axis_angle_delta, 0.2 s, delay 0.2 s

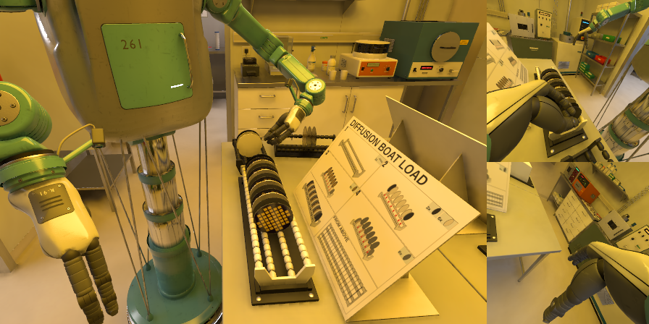R 487 -274 212, 0 0 -100, 100 0 0, 96, tips 15 -12 123, 21 106 124, 4 106 125. L 240 300 166, -53 -55 -65, -76 64 9, 6, tips 15 -36 125, 21 -57 125, 5 -58 125. Base. Camera 787 -267 517, -66 56 -50, 64 77 1

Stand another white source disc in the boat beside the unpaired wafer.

right rotation: -0.81 0.06 -0.58 0.1
left position: -6.2 7.6 -0.8; rotation: 0.93 -0.26 0.24 1.4; thumb: 0.0 0.0 -0.1; index: 0.0 0.0 0.0; middle: 0.0 0.0 0.0
base: 0.0 0.0 0.0
